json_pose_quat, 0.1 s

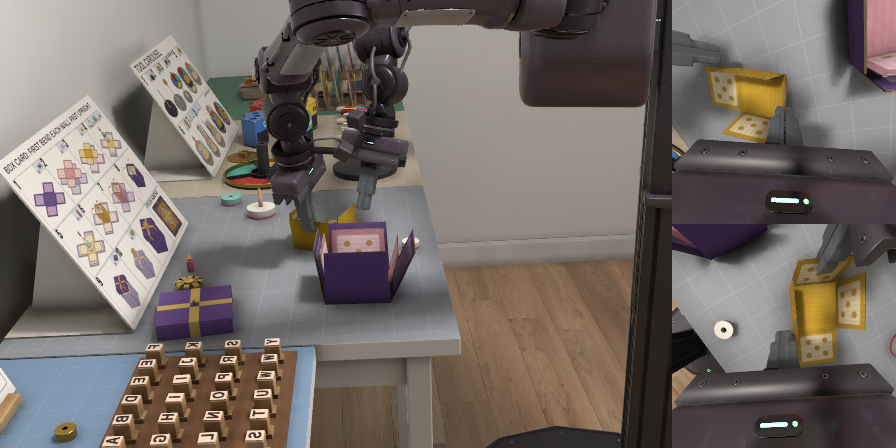R 404 21 69, 16 27 -95, 98 -16 12, 0. L 480 104 59, -3 -25 -97, 12 96 -25, 0. Base. Camera 43 1320 568, 28 -88 -37, -96 -28 -6
{"right": {"position": [0.404, 0.021, 0.069], "rotation": [0.049, -0.746, -0.648, -0.149], "gripper": 0.000}, "left": {"position": [0.480, 0.104, 0.059], "rotation": [0.007, -0.063, -0.990, 0.124], "gripper": 0.000}, "base": [0.000, 0.000, 0.000]}

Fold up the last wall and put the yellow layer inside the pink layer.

{"right": {"position": [0.414, -0.019, 0.072], "rotation": [0.061, -0.747, -0.648, -0.138]}, "left": {"position": [0.478, 0.093, 0.061], "rotation": [0.003, -0.063, -0.997, 0.038]}}
